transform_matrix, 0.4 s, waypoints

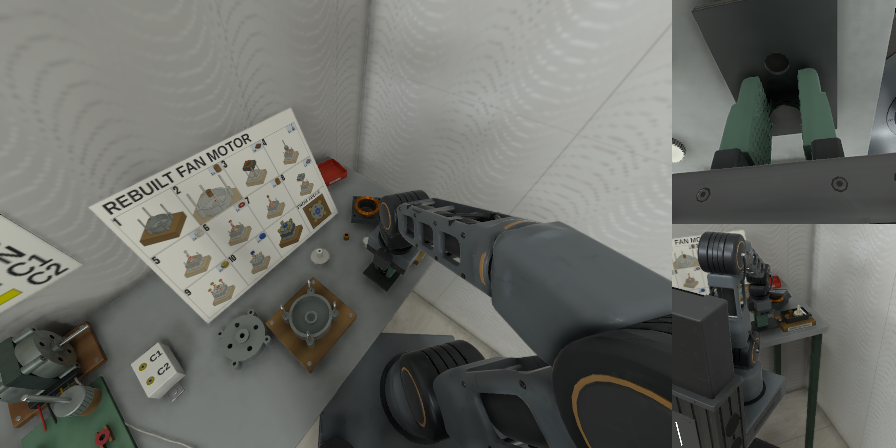R 298 61 42, 1 0 -100, -64 -77 0, 22. Base. Camera 15 169 551, 62 2 -79, 4 -100 0
matrix: 0.767 -0.642 0.008 0.298 -0.642 -0.767 -0.004 0.061 0.009 -0.002 -1.000 0.042; gripper: 0.022
base: 0.000 0.000 0.000

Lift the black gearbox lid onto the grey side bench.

matrix: 0.769 -0.639 0.008 0.297 -0.639 -0.769 0.000 0.063 0.007 -0.005 -1.000 0.023; gripper: 0.038
